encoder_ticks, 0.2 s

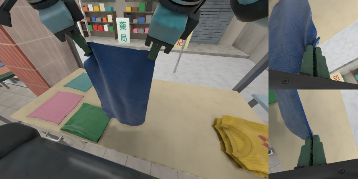R joints 130 11 -64 101 89 -102 6, 405 37 1308, 47 23 -85, 88 -12 45, 3. L joints 152 55 -88 117 -74 98 -167, 402 249 1306, 47 -2 -88, 69 64 35, 3. Torso joints 474. Base. Head 15 42. Camera 147 22 1401, 72 19 -67, 26 -97 0
3524,2171,1319,3201,3057,886,2118,3,3774,2678,1044,3384,1205,3167,148,3,474,0,0,2048,2219,2525

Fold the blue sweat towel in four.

3524,2172,1319,3202,3056,886,2118,0,3774,2677,1044,3384,1205,3167,148,5,474,-12,33,2048,2219,2524
